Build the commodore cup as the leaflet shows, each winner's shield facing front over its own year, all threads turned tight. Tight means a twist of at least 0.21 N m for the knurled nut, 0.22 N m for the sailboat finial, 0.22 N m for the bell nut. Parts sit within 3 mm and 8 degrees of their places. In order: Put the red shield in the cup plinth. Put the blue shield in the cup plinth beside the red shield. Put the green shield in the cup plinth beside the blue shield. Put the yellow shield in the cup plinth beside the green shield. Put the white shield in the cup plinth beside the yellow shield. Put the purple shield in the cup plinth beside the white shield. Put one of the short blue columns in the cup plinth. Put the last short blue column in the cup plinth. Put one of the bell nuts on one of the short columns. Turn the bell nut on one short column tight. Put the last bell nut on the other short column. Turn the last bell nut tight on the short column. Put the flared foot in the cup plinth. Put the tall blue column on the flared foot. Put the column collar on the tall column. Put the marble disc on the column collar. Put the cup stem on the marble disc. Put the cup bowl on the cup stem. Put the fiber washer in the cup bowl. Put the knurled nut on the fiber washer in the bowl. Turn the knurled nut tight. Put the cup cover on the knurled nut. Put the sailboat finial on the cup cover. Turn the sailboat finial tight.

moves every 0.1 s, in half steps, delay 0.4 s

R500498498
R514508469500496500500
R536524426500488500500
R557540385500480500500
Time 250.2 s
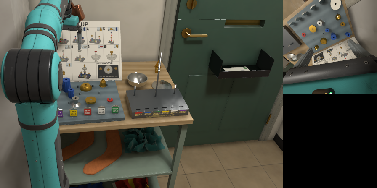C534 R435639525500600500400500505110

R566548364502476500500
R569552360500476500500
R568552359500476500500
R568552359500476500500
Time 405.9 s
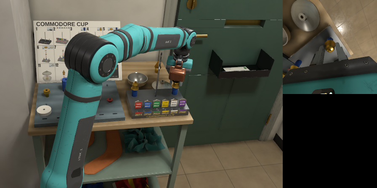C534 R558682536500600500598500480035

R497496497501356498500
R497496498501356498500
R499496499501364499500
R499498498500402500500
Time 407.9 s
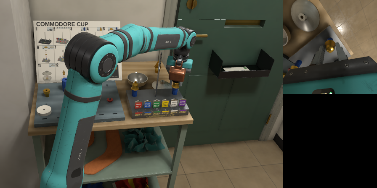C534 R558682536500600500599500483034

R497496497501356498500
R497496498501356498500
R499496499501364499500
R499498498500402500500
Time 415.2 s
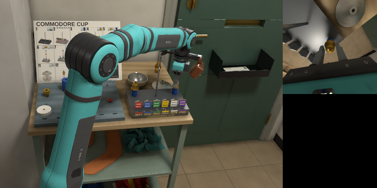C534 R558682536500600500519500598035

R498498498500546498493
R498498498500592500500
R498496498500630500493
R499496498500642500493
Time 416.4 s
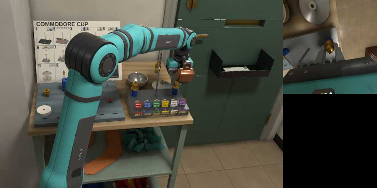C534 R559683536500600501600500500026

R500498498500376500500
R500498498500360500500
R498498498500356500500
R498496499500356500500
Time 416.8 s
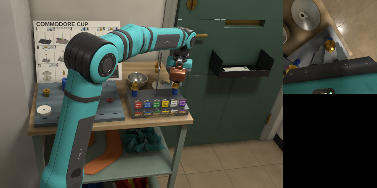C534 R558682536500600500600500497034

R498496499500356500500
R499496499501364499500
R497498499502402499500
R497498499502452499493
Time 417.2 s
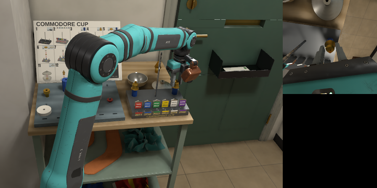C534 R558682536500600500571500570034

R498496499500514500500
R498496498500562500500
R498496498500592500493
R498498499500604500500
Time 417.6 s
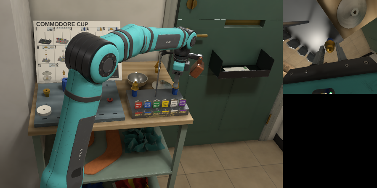C534 R558682536500600500517500599032

R498498496500608500493
R498498497500602500504
R497498497500574500500
hold
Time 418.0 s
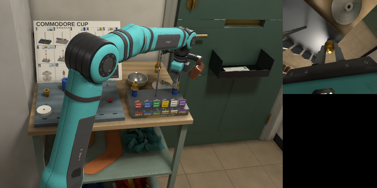C534 R558682536500600500556500583026

hold
hold
hold
hold
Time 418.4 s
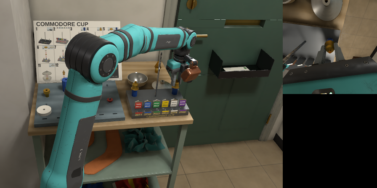C534 R558682536500600500587500549026

hold
R497498496500544500500
R497498496500580500500
R497498496500578500500
R497498497500546500500
hold
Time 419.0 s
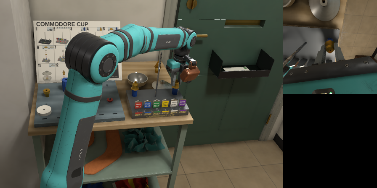C534 R558682536500600500588500547026

hold
hold
hold
R496496496500544500500
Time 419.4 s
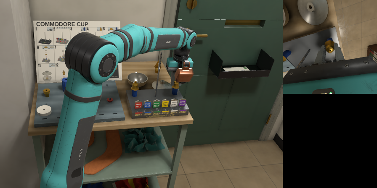C534 R559682536500600501599500511026

R496496496500580500500
R496496496500578500500
R496496496498546500500
hold
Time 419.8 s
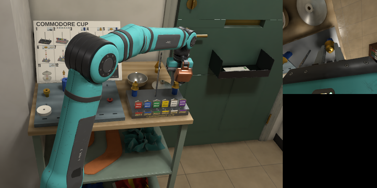C534 R559682536500600501600500506026

hold
hold
hold
R497496497500454500510
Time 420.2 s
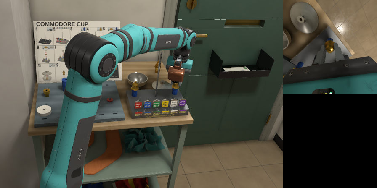C534 R559682536501600501596500472026

R497496497500408500508
R497496497500370500500
R498498498498358500500
R498498498500356500500
R498498499500356500500
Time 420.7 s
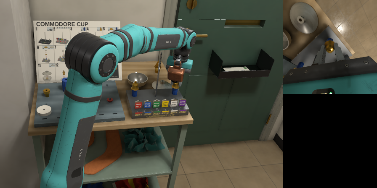C534 R558682536500600501598500483035

R498498499500356500500
R499496499501364499500
R499496498502402499500
R498496496502452499493
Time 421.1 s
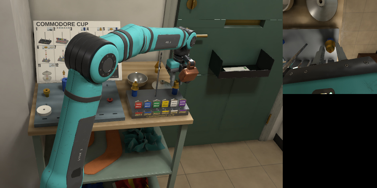C534 R558682536500600500581500559034

R498498499500512500500
R498498498500558500493
R498498499500588500493
R497498499500600500500
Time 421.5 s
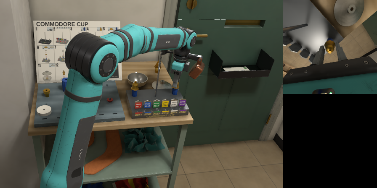C534 R558682536500600500528500596034

R498498496500602500493
R498498497500596500504
R497498497500568500500
R497496498500538500500
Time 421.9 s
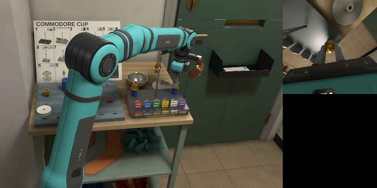C534 R558682536500600500552500586026

hold
hold
hold
hold
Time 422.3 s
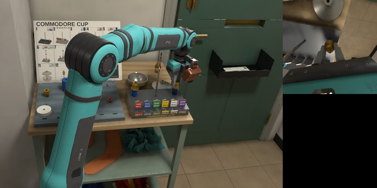C534 R558682536500600501586500551026

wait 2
R497496496500542500500
R497496496500586500500
R497496496500622500500
R497498497499628502500
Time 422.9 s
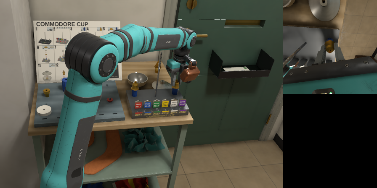C534 R558682536500600501588500548026

R496498498500594502500
hold
hold
hold
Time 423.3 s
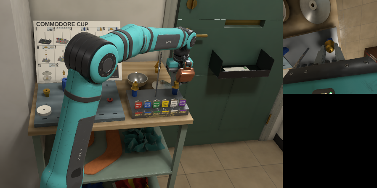C534 R559682536500600501600500503026

R498498499500502500504
hold
R498498499500502500500
hold
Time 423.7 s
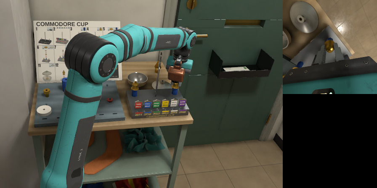C534 R559682536500600501596500473025

hold
R496498499500456500510
R496498499500410500509
R496498499500372500500
R498496498500358500500
R500496498500356500500
R499496497501356498500
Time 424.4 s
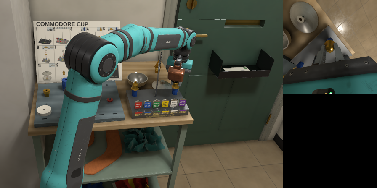C534 R558682536500600500599500483034

R498496499501356498500
R497496497501364499500
R499496498500402500500
R499498498500450500493
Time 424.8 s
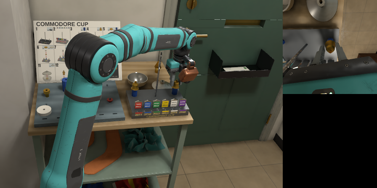C534 R558682536499600500581500559034

R499498498500508500500
R498498498500548500493
R498496499500572500500
R497496499500578500500
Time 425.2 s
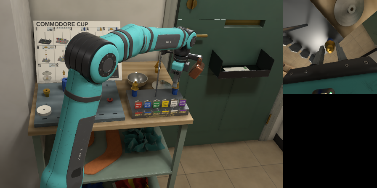C534 R558682536500600500524500597030

R499496498500558500500
R498498497500534500493
R498498497500512500504
hold
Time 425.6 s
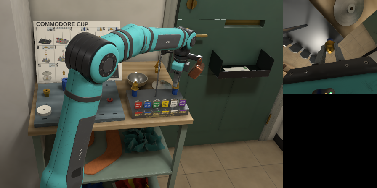C534 R558682536500600500546500589026

hold
hold
hold
R497498497499544498500
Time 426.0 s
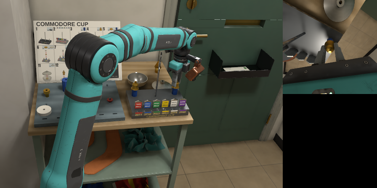C534 R558682536500600500563500578026

R497498497500580500500
R497498497500580500500
R497498497500548500504
hold
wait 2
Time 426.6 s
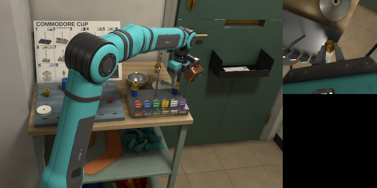C534 R558682536500600501580499559026

hold
hold
hold
R497496496500544500500
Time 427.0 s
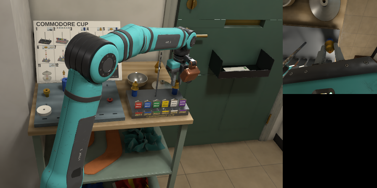C534 R558682536500600500588500548025

R497496496500582500500
R497498496500580500500
R497498497499550502504
hold
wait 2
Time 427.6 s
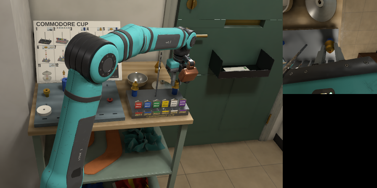C534 R559682536501600501597499524027

hold
hold
hold
R496498498500528500500
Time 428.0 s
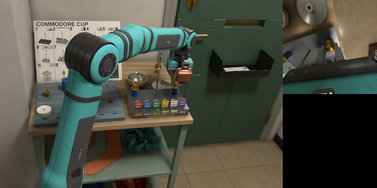C534 R559682536500600500599500511026

R496498498500552500500
R496498498500552500500
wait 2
R496498499500504502504
hold
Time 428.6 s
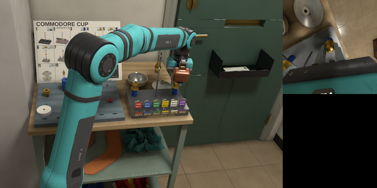C534 R559682536501600500600500490026

hold
hold
hold
R496498499500452500510
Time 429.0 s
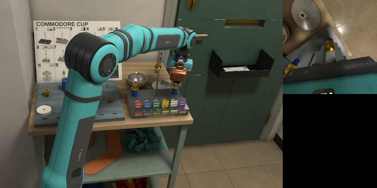C534 R559682536500600500599500485025

R496498499500406500509
R498496498500370500500
R498496498500358500500
R499496498500356500500
R498498499501356498500
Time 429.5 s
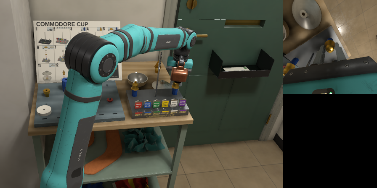C534 R558683536500600500600500505034

R498496499501356498500
R499496498502364499500
R498496496500402500500
R498498499500452500493
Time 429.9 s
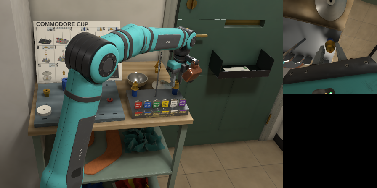C534 R558682536500600500565500576034

R498498498500518500500
R498498498500564500493
R498496498500566500500
hold
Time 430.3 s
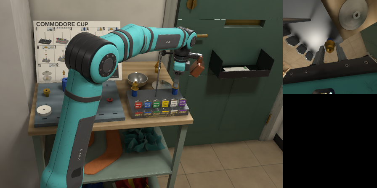C534 R558682536500600500509500600027

hold
R499496498499506498493
R499496498499504498504
hold
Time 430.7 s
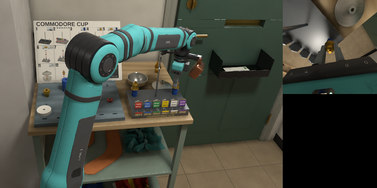C534 R558682536499600500537500593026

hold
hold
E506500
E525500
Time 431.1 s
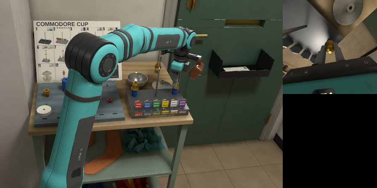C534 R558682536500600500539500592026

E554500
E588500
E618500
E642500
E656500
E660500
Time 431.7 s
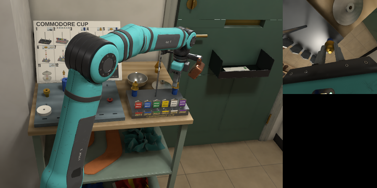C534 R558682536500600500539500592026

E654500
E639500
E614500
E582500
